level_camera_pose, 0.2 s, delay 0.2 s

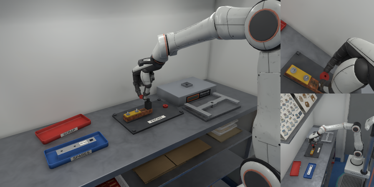R -1 403 905, -3 100 3, -57 -4 82, 9, tips 22 47 176, 22 88 177, 10 64 89, -15 61 79, -31 59 72. Base. Camera 531, -1 40 92, 100 3 0
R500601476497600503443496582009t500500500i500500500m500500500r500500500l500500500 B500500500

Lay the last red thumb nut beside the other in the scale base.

R515601487497600502443497582000t502514496i502488497l501499501
